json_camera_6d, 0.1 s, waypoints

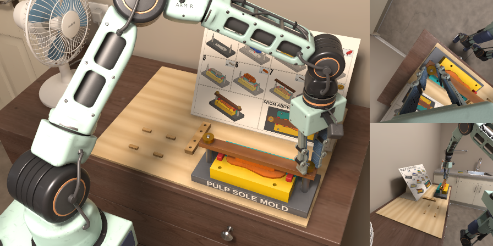R 281 87 1009, 9 74 67, -89 35 -28, 27. Base. Camera 896, -8 -74 -67
{"arm": {"position": [0.281, 0.087, 1.009], "rotation": [0.441, 0.571, -0.693, -0.894, 0.352, -0.278], "gripper": 0.027}, "base": [0.000, 0.000, 0.000]}

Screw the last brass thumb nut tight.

{"arm": {"position": [0.278, 0.086, 1.010], "rotation": [-0.376, 0.640, -0.670, -0.924, -0.201, 0.326], "gripper": 0.019}, "base": [0.001, 0.001, 0.000]}
